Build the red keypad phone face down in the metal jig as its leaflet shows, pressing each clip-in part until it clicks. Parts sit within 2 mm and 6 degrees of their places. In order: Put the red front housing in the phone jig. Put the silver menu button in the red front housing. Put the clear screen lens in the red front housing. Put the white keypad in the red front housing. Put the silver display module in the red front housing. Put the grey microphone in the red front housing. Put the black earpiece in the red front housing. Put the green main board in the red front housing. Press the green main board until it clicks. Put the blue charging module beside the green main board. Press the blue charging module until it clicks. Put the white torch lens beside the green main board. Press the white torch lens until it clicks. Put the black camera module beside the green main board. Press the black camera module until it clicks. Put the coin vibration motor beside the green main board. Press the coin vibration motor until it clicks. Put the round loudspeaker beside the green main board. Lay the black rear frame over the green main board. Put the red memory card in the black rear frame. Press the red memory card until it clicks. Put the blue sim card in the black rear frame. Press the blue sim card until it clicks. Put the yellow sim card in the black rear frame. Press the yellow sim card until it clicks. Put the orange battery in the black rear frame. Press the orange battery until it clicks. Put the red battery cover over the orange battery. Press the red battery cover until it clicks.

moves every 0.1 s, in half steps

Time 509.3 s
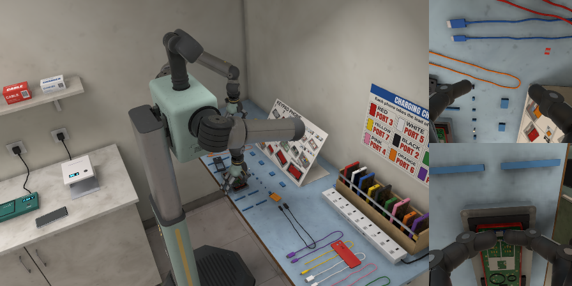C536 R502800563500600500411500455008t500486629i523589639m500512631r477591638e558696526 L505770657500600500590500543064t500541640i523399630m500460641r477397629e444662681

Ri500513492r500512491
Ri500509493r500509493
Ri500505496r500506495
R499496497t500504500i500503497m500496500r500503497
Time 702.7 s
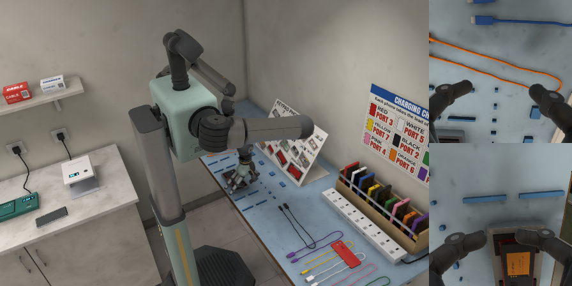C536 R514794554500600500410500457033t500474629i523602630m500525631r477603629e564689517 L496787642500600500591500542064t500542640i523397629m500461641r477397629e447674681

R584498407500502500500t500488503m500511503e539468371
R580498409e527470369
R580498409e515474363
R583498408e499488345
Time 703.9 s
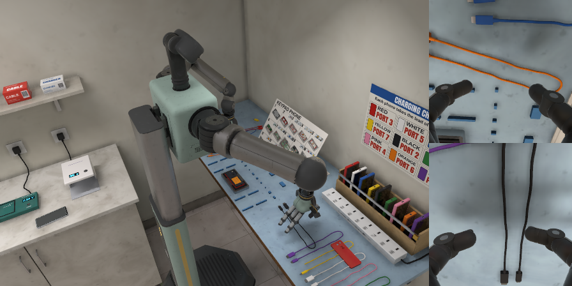C536 R571795492500600500409500459052t500464632i523602630m500534634r477603629e554677437 L496787641500600500591500543064t500542640i523397629m500461641r477397629e447674681

R583502408
R583500408
R582502410
R582504410
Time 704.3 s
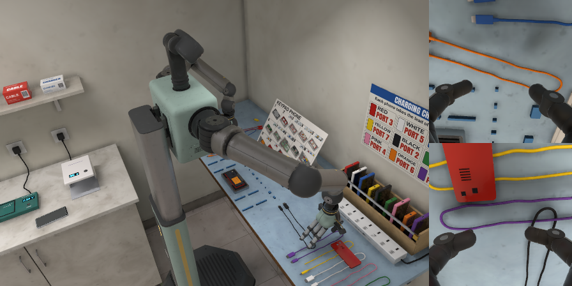C536 R590795472500600501409500459052t500464632i523602630m500534634r477603629e549676431 L496787641500600500591500543064t500542640i523397629m500461641r477397629e447674681

R578506413498502499500
R566508427
R549510447e516502520
R525506470
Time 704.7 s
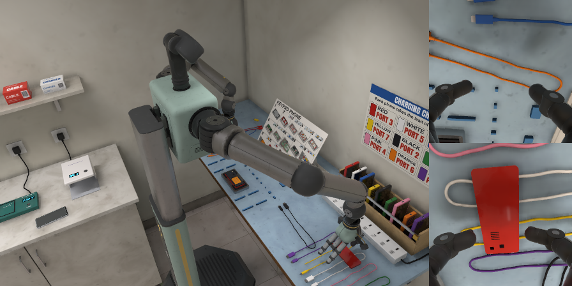C536 R603798457500600500408500460052t500464632i523602630m500534634r477603629e550677433 L496787641500600500591500543064t500542640i523397629m500461641r477398629e447674681

hold
hold
hold
hold
hold
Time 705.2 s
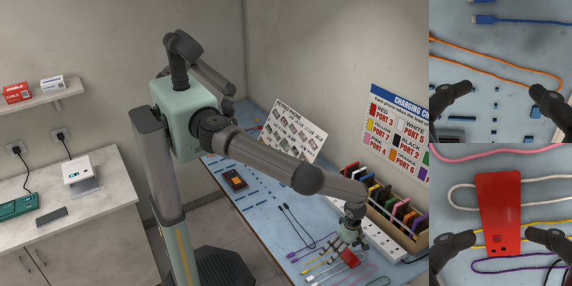C536 R603798457500600500408500460052t500464632i523602630m500534634r477603629e551676433 L496787641500600500591500543064t500542640i523397629m500461641r477398629e447674681

hold
hold
R496498503
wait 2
R497498501
hold
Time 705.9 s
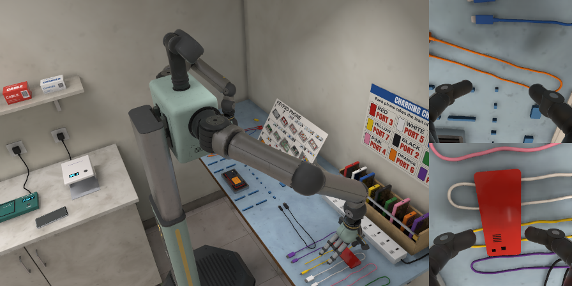C536 R603798457500600500408500460052t500464632i523602630m500534634r477603629e551676433 L496787641500600500591500543064t500542640i523397629m500461641r477397629e447674681

R497500501
R498510499
R498520495
R498520495
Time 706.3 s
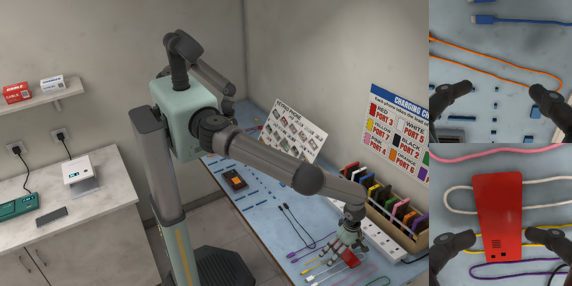C536 R603801457500600500408500460052t500464632i523602630m500534634r477603629e551678434 L496787641500600500591500543064t500542640i523397629m500461641r477398629e447674681

R497516496
R498514499
R497512501
hold
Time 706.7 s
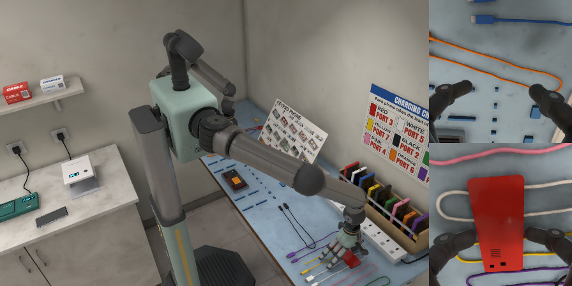C536 R603804456500600500409500460052t500464632i523602630m500534634r477603629e552680436 L496787641500600500591500543064t500542640i523397629m500461641r477397629e447674681

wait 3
R498498499
hold
R498496499
hold
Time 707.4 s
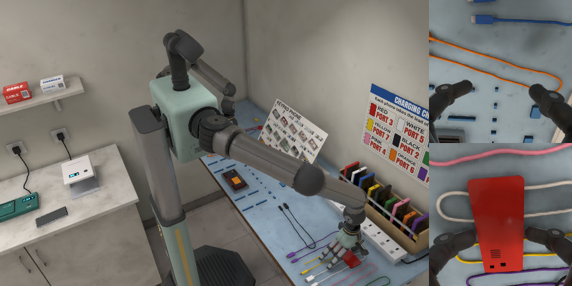C536 R603804456500600500408500460052t500464632i523602630m500534634r477603629e552680436 L496787641500600500591500543064t500542640i523397629m500461641r477397629e447674681

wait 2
Rt500504497m500497497
Rt500506497m500495497
hold
Rm500496499
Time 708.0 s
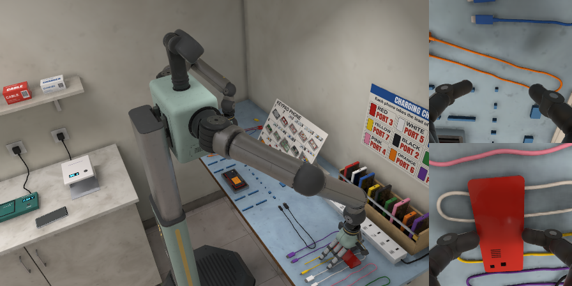C536 R603804456500600500408500460044t500469630i523602630m500530631r477603629e552680435 L496787641500600500591500543064t500542640i523397629m500461641r477397629e447674681

Rt500501499m500495499
Rt500498502m500496499r500499501
Rt500501501i500498502m500493497r500495504
Rt500503500i500494505m500492497r500494505
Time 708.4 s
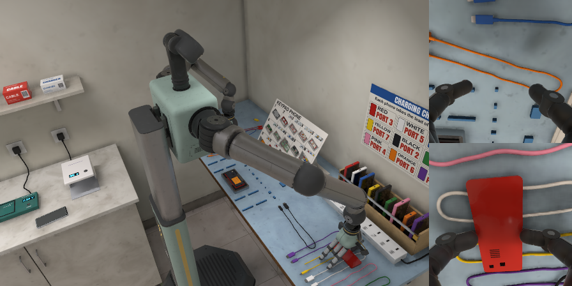C536 R603804456500600500408500460041t500467630i523601631m500526630r477600631e552680435 L496787641500600500591500543064t500542640i523397629m500461641r477397629e447674681

Ri500492507m500492498r500494505
Rt500504497i500492506m500495499r500494505
Rt500502499i500505495m500501502r500505496
Rt500505499i500508493m500500502
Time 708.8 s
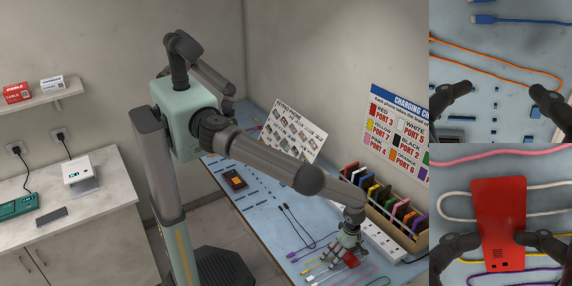C536 R603804456500600500408500460033t500471629i523594637m500521629r477598633e552680435 L496787641500600500591500543064t500542640i523397629m500461641r477397629e447674681

R497494501t500505500m500497502
R497488501t500505500
R498480499t500505500m500496500
R498472499t500504500m500495500
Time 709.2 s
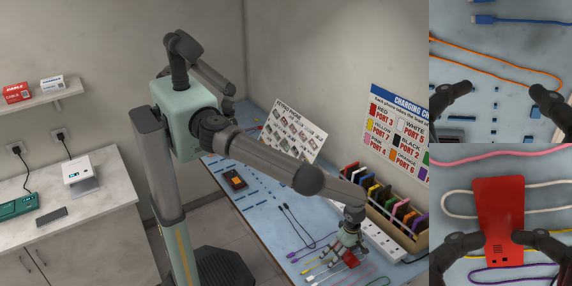C536 R603801456500600500408500460024t500476629i523599632m500518630r477602629e551679434 L496787641500600500591500543064t500542640i523397629m500461641r477397629e447674681

R497474501t500504500m500495500
Rt500504500m500495500
Rt500504500m500495500
Rt500504500m500495500
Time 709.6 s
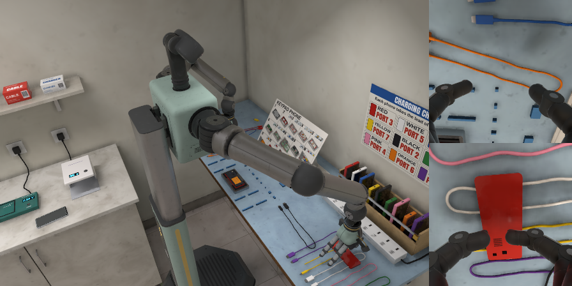C536 R603799456500600500408500460014t500480629i523599632m500512630r477602629e551677433 L496787641500600500591500543064t500542640i523397629m500461641r477397629e447674681

Rt500505499m500495500
Rt500505499m500495500
Rt500505499m500495500
Rt500504500m500495500
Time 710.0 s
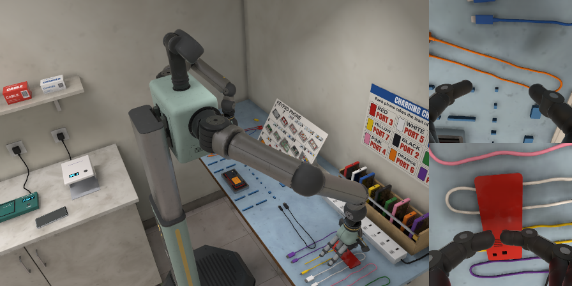C536 R603799456500600500408500460004t500485629i523599632m500506631r477602629e551677433 L496787641500600500591500543064t500542640i523397629m500461641r477397629e447674681

Rt500504500m500497500
R497496501t500499500m500508500
R497492501t500494500m500513500
Rt500490500m500516500
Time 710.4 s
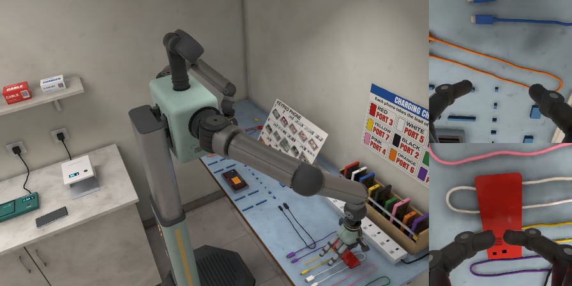C536 R603798456500600500408500460011t500484629i523599632m500513630r477602629e550677433 L496787641500600500591500543064t500542640i523397629m500461641r477397629e447674681

Rt500488501m500514500
Rt500487501m500513500
Rt500487501m500512500
Rt500488502m500511503
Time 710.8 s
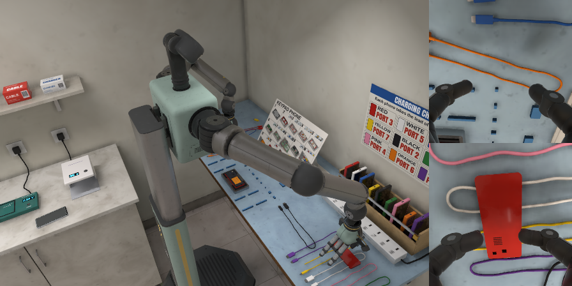C536 R603798456500600500408500460040t500471630i523599632m500528631r477602629e550677433 L496787641500600500591500543064t500542640i523397629m500461641r477398629e447674681

hold
Ri500504496
hold
Ri500503497
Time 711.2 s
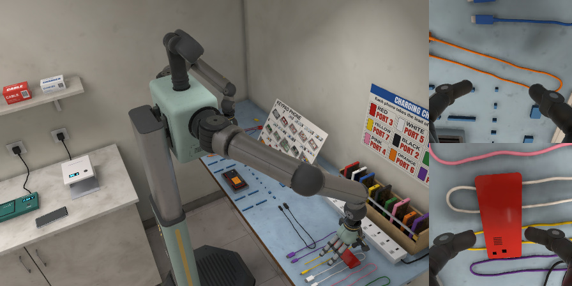C536 R603798456500600500408500460052t500464631i523600632m500534633r477602629e550677433 L496787641500600500591500543064t500542640i523397629m500461641r477397629e447674681

R497504501
R496516500i500502498
R493522501
R496520500
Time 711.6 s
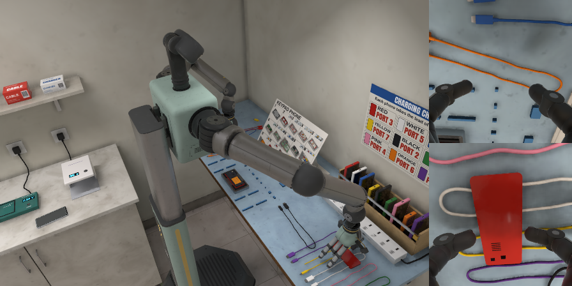C536 R602802456500600500408500460052t500464632i523598633m500534633r477602629e551678434 L496787641500600500591500543064t500542640i523397629m500461641r477397629e447674681

R497516501
R497514501i500503498
R497508501
Ri500504496
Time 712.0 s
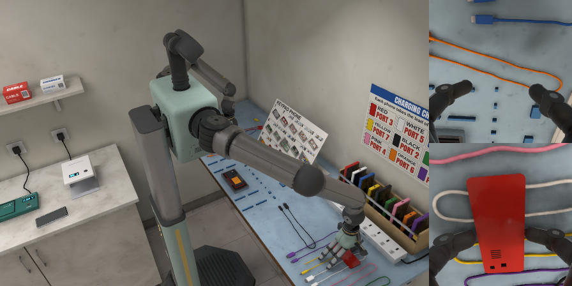C536 R602805456500600500408500460052t500464632i523600632m500534633r477602629e552680435 L496787641500600500591500543064t500542640i523397629m500461641r477397629e447674681

hold
hold
Rm500501500
Rt500502498m500499498
Rt500505497m500495497
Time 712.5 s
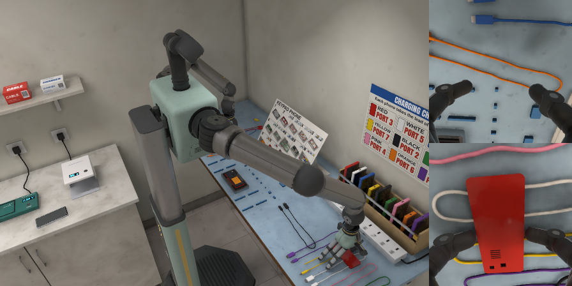C536 R602805456500600500409500460051t500465631i523602629m500533632r477602629e552680435 L496787641500600500591500543064t500542640i523397629m500461641r477397629e447674681

hold
Rt500504499m500496499
Rt500499502m500499500
Rt500500501i500497502m500497499r500498502
Rt500501501i500495504m500496499r500495504
R498492499t500503499i500495504m500495498r500494505
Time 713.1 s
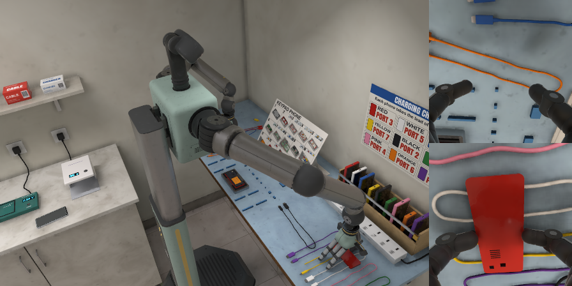C536 R602804456500600500408500460045t500467630i523599632m500529630r477599632e552680435 L496787641500600500591500543064t500542640i523397629m500461641r477397629e447674681

R498484499t500503498i500496503r500494505
R497476501t500504498i500496504m500496499r500494505
R499472502i500495504m500495499r500494505
R499480502t500505498i500493505m500493498
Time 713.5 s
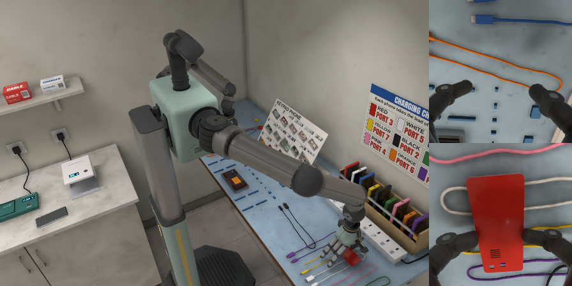C536 R602800456500600500409500460044t500468629i523596635m500530631r477594637e551678433 L496787641500600500591500543064t500542640i523397629m500461641r477397629e447674681

Ri500493505
Ri500493504r500498502
Ri500493504
Ri500493504r500498501
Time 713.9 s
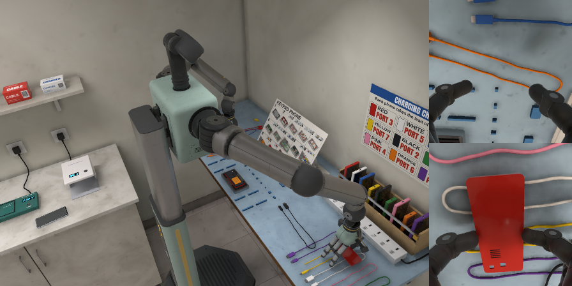C536 R602800456500600500408500460044t500468629i523587640m500530631r477590639e550678433 L496787641500600500591500543064t500542640i523397629m500461641r477397629e447674681

Ri500493504
R495496502i500493503
R483488516
R469480533
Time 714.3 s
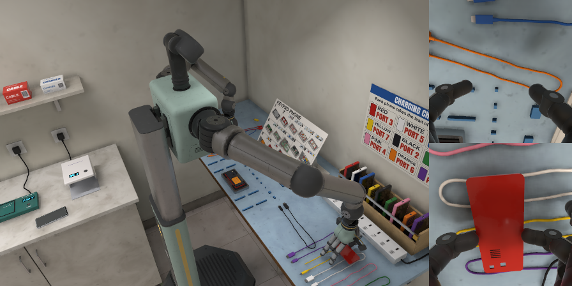C536 R600798459500600500408500460044t500468629i523578645m500530631r477585643e550677432 L496787641500600500591500543064t500542640i523397629m500461641r477397629e447674681

R453480550
R439484563
R432486572502498501500e502494501
R429488578e509496509
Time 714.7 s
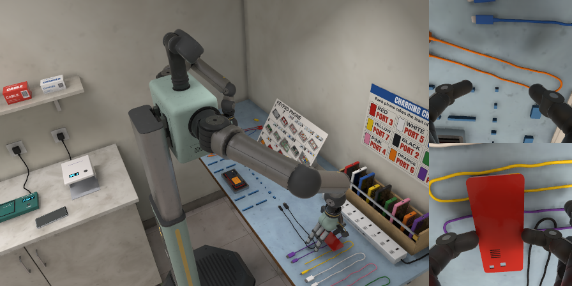C536 R587795473500600500409500459044t500468629i523578645m500530631r477585643e548676430 L496787641500600500591500543064t500542640i523397629m500461641r477397629e447674681

R428490579e511502513
R427492577e516506520
R431492574e522506527
R428494575e528508537
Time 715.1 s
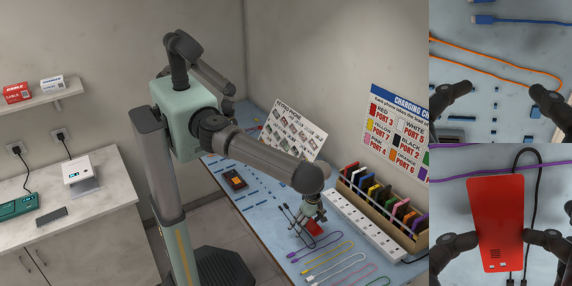C536 R572794490500600500409500459044t500468629i523578645m500530631r477585643e551676433 L496787641500600500591500543064t500542640i523397629m500461641r477397629e447674681

R430496576499498502500
R429494578
R430494576
R427496577
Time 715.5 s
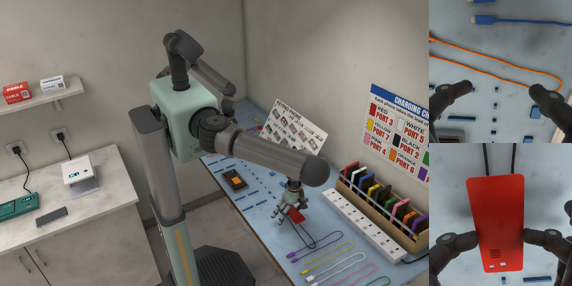C536 R557793507500600500409500458044t500468629i523578645m500530631r477585643e558679444 L496787641500600500591500543064t500542640i523397629m500461641r477397629e447674681

R430496576
R430496576e536518590
R428498575500498500500
R430498576
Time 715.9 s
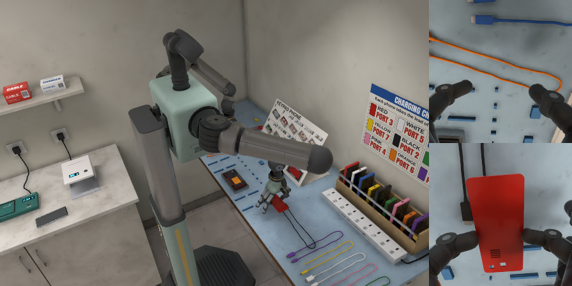C536 R541793525500600500409500458044t500468629i523578645m500530631r477585643e566683462 L496787641500600500591500543064t500542640i523397629m500461641r477397629e447674681

R431498574
R431498574
R431500574e505522618
R428500575e496522622
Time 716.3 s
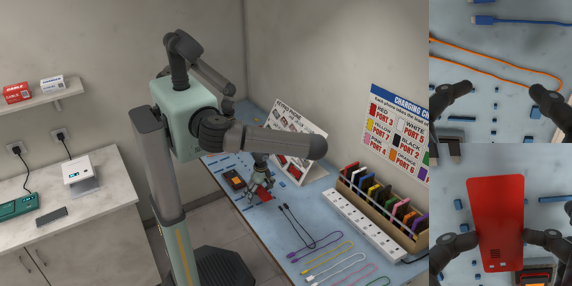C536 R526793542500600500409500458044t500468629i523578645m500530631r477585643e569690487 L496787642500600500591500543064t500542640i523397629m500461641r477397629e447674681

R431500574
R431500574500498500500e478510622
R430500571e470500624
R434502573e462508609
